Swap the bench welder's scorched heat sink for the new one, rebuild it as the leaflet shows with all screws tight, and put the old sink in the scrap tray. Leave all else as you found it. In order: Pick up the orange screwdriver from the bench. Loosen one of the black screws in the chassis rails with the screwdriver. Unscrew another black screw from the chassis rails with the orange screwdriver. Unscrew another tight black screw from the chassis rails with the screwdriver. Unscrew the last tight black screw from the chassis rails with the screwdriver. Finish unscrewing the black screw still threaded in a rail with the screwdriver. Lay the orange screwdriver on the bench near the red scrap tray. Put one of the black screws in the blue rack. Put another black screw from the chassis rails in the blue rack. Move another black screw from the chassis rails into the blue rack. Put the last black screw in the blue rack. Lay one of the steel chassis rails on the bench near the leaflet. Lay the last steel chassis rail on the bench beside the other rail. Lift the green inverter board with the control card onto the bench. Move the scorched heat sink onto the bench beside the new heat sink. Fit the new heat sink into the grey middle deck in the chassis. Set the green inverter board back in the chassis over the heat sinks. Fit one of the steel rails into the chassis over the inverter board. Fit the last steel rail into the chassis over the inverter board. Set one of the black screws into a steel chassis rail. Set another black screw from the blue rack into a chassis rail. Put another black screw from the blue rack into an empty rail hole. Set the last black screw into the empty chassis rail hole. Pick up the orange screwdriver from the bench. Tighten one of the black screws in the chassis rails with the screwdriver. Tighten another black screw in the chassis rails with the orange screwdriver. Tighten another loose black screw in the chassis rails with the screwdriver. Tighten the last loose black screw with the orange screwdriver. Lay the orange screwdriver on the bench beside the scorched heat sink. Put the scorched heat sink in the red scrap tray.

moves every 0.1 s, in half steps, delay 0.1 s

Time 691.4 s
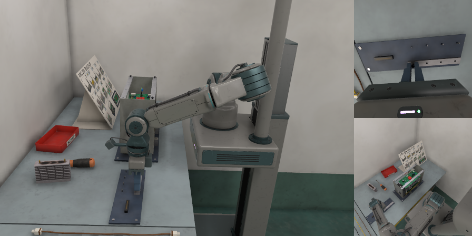C522 R476653474497600500496500600008e557559477

R500484500
R500490500
hold
hold
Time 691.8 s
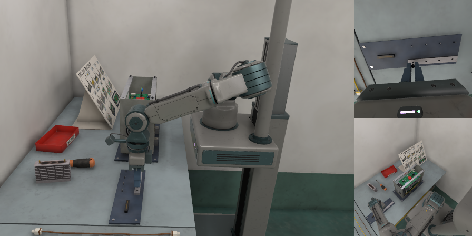C522 R476650474497600500496500600008e557558477

hold
R500484503
R501468506
R500460507
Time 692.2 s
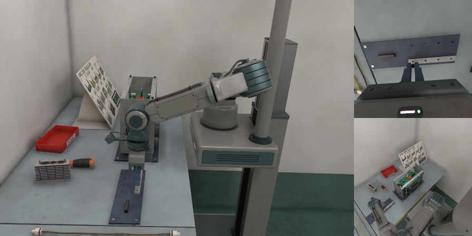C522 R476647475497600500496500600008e558556478

R499460509
R497460508
R496458512e504482508
R497454528
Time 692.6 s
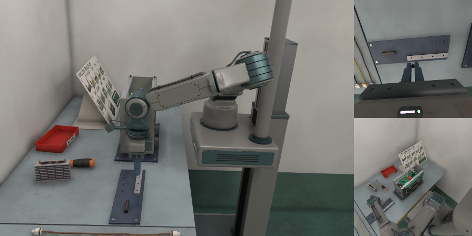C522 R475637477497600500496500600008e559551480

R497448545
R498446553
R497446552
R495446551
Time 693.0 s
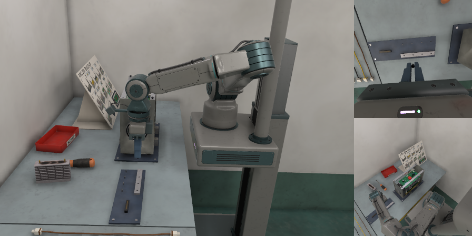C522 R475626487497600500496500600008e559543485

R491446553
R491446553e494472518
R492448551
R495450551
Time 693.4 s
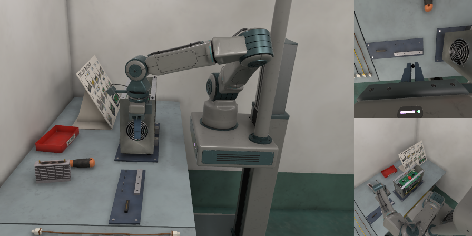C522 R473615498497600500496500600008e558536489

R494448552
R497446552
R495446551e495474521
R489450546
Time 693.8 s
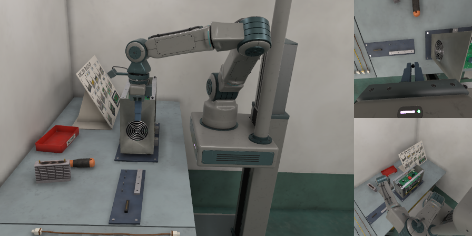C522 R472603510497600500496500600008e557529494

R478454541
R470454540
R470454540
R473454540e470482518
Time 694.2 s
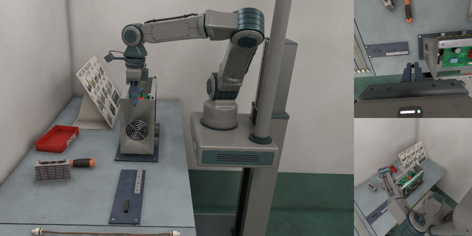C522 R466591520497600500496500600008e552524499

R476458539
R474476538
R474496538
R474508538
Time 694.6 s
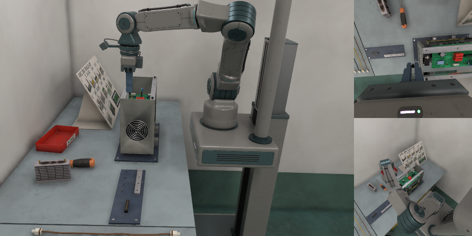C522 R461587527498600500496500600008e545520502

R476510539e464498506
R476510539
R478510536
R486510522
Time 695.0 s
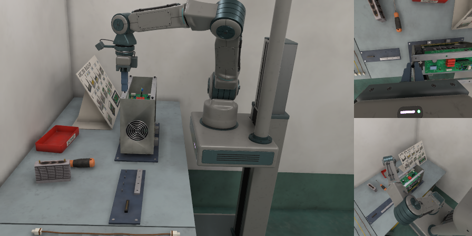C522 R456590535498600500496500600008e538520504

R494510508
R500510500
R502510501
R502506501
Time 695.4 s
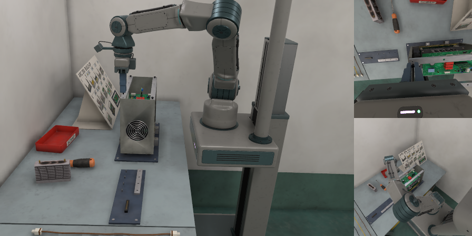C522 R456592536498600500496500600008e536520504

hold
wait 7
R498502499
R497504500
R497506500
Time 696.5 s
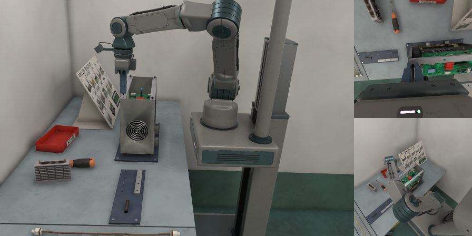C522 R455592536498600500496500600008e536520504

R500506500
R501504498
R500504497
R500504497
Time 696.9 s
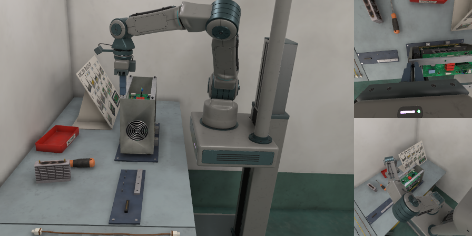C522 R455593536497600500496500600008e536520504

R498504499
R500504500
R499504502
hold
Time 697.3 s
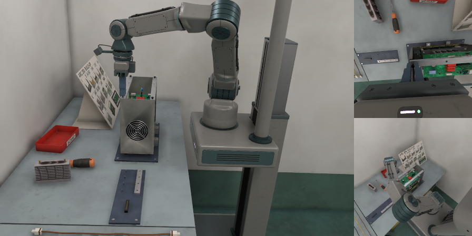C522 R455594536498600500496500600008e535521504

hold
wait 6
R501500498
R501502498
hold
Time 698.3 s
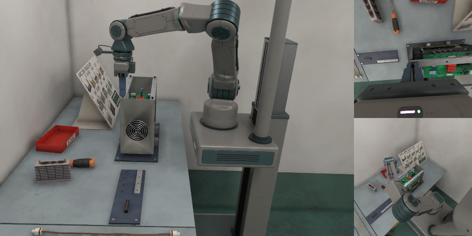C522 R455595536497600500496500600008e536521504

R499504502
hold
hold
R500502500
R500504500
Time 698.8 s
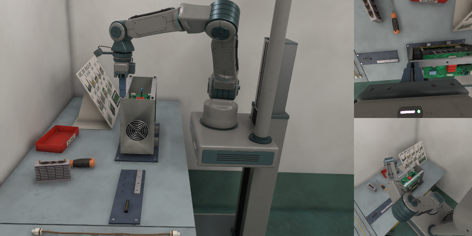C522 R455595536498600500496500600008e535521504

hold
hold
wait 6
R500502500
hold
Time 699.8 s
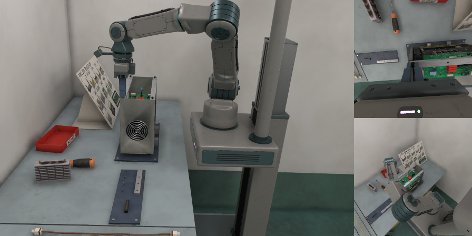C522 R455596536497600500496500600008e535521503

R500504500
R500504500
R500504500
R500504500
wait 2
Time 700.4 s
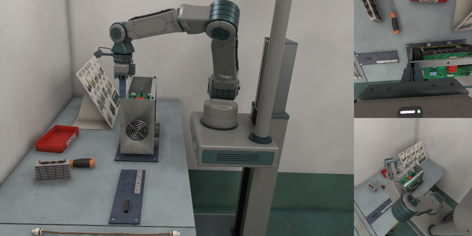C522 R455596536497600500496500600008e535521503

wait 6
R498502499500500500514
hold
hold
hold
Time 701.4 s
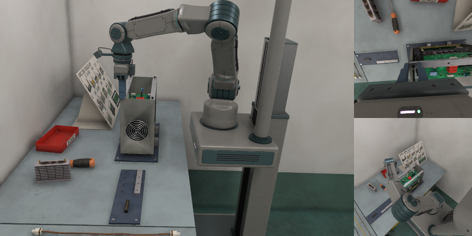C522 R455597536497600500496500600022e535521503

hold
R502494501
R500486503
R502482504e502500501
R502484504
